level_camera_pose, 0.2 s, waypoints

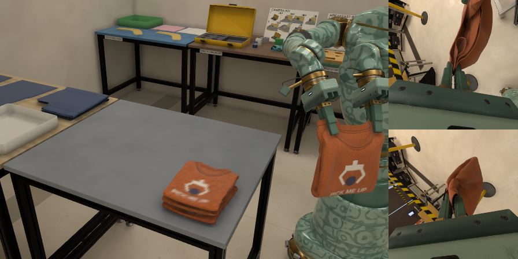R 359 393 778, 25 74 -63, -12 67 74, 7. L 480 393 798, -2 74 -68, -13 67 73, 6. Base. Camera 686, 1 45 89, 100 -3 0
R590598445525574437488567574007 L620598449498574432487567573006 B500500500

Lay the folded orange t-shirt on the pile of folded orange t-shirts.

R589598445525574437488567573005 L620598450498573432487567573006 B518509480
